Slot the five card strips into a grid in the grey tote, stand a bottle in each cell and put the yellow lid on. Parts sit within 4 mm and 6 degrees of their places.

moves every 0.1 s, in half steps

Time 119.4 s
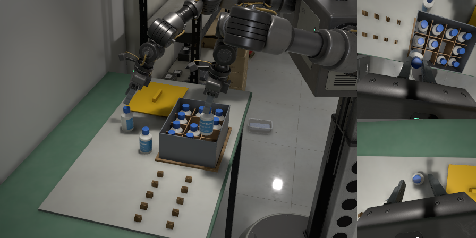C531 R456712633456590500501500600060e530624669 L528691580480598505526501597026e545599521

R494508499 L521512515
hold
L502500501
hold
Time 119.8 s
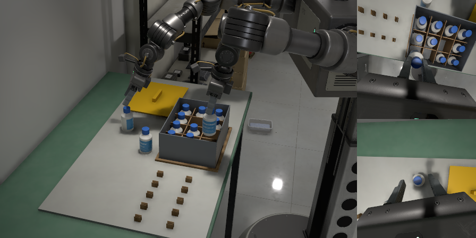C531 R455713632454589500500500600060e529625669 L530693581480598505526500597026e543600523

hold
hold
R500504500500500500488 L500512500
R500510500 L500528500
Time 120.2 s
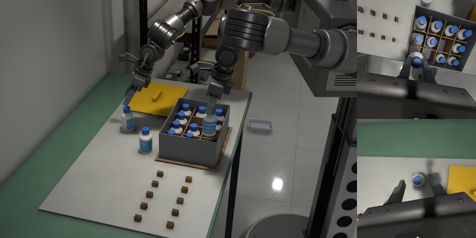C531 R455713633454589500500500600060e530625669 L530694582480598505526500597026e543601523

R500520500 L500554500
R500526500 L500574500501500503500
R501528498 L500590500
R501526498 L500594500
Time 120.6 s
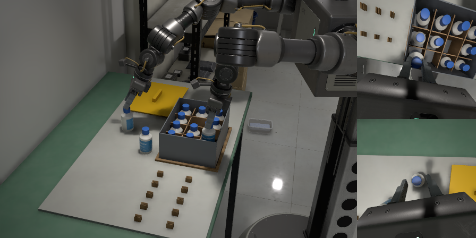C531 R455718633454589500500500600048e530629669 L530709582479598505526500597026e540612524

R500524500e503528499 L500582500e490566506
R500522500e500528500 L503564499e492550505
R502516501e500524500 L501540498e499530502
R500508500e498516499 L502524501
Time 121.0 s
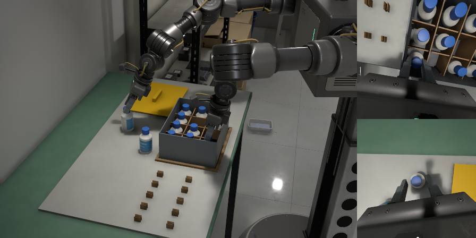C531 R455722632454589500500500600048e530634668 L530721582479598506526500597026e538623525

R502504501e500510504 L502512501
R502504501500500500469e499508502 L502508501500500500510
R500504500e500510500 L500504500500500500507
Re499508497 L500504500
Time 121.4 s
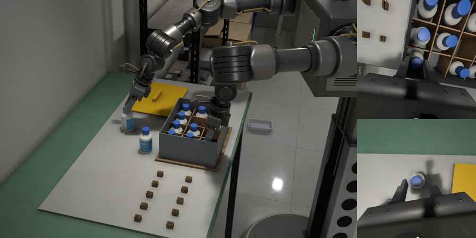C531 R455723633454589500500500600040e530636669 L530723582479598506526500597033e538625525

R500502500
hold
hold
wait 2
R502488501 L500490500
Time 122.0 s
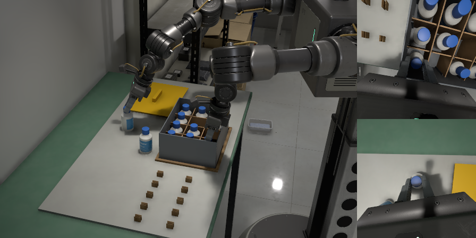C531 R455723633454589500500500600026e530636669 L530723582479598506526500597033e538625525

R502472501 L500478500
R503446499 L498460499
R507428500 L495448497
R519410495 L470448492
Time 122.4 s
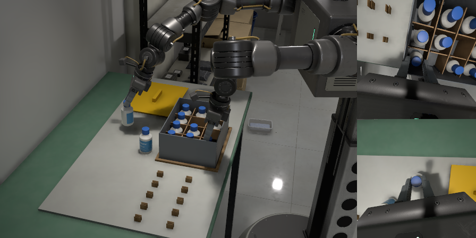C531 R455717633454589500500500600026e529629671 L530718582479598506526500597033e538620524

R533402492 L445458484500500500527
R551404488 L423472480
R569414485 L417482483
R587432482e508432526 L414492493e498494508
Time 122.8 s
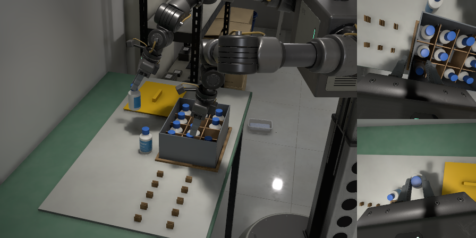C531 R465696630454589500500500600026e530615678 L516710578479598506526500597055e540616521

R598450479 L413494502500500500500
R608468478 L413496514
R611482477e508468498 L416500525500500500500
R612492476e513458482 L417502535
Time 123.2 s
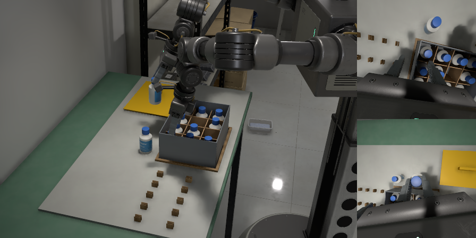C531 R485689626454589500500500600026e531606681 L499710580480598506526500597060e538616527

R613500474e516456470 L420502541
R615504475e519452456 L425504549
R615506475e519460448 L430506552
R608508478501500498500e523458442 L438508549
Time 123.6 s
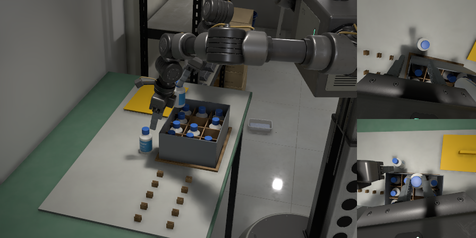C531 R507689621454589500500500600026e535597673 L484710590481598506526500597060e534619543

R596514480e523470437 L448510541
R572516484e519482448 L464514530
R547518488e509498466 L478514517
R522512494 L491510507
